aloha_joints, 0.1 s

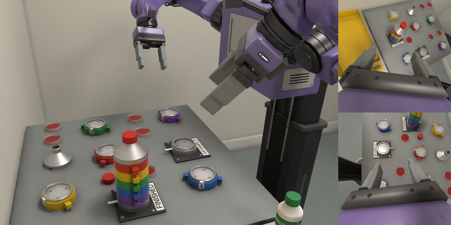R joints 127 66 61 130 111 56 -62, 400 -89 1038, 7 66 -75, 98 8 16, 66. L joints 152 105 64 117 73 109 -44, 423 398 1136, 49 -42 -77, -54 -84 11, 88. Torso joints 730. Base. Camera 654 843 1331, -28 -86 -43, -95 31 0
[2.646, 1.836, 1.116, 2.042, 1.282, 1.899, -0.763, 0.94, 2.211, 1.145, 1.057, 2.266, 1.937, 0.974, -1.090, 0.70, 0.730, 0.000, 0.000, 0.000]

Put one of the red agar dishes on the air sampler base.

[2.620, 1.595, 0.994, 2.060, 1.334, 1.744, -0.552, 0.94, 2.277, 0.993, 0.975, 2.422, 1.704, 0.876, -0.585, 0.70, 0.730, 0.000, 0.000, 0.000]
